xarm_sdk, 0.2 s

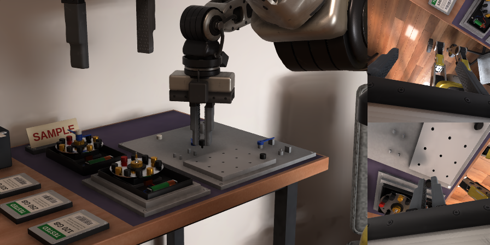R 386 -61 923, 0 0 -100, -93 -38 0, 11. L 298 271 1142, 0 0 -100, 0 -100 0, 110. Base. Camera -190 824 1266, 55 -79 -28, -82 -57 -1
right.set_servo_cartesian([386.4, -60.9, 923.3, 179.8, -0.1, -67.7])
right.set_gripper_position(84)
left.set_servo_cartesian([298.4, 271.1, 1141.8, 180.0, 0.0, -0.1])
left.set_gripper_position(850)
base.move(0.0, 0.0, 0.0)

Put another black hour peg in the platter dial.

right.set_servo_cartesian([403.3, -12.5, 926.3, 179.8, -0.1, -71.2])
right.set_gripper_position(62)
left.set_servo_cartesian([298.4, 271.2, 1142.0, 179.9, 0.0, -0.1])
base.move(-0.1, 0.1, 0.0)
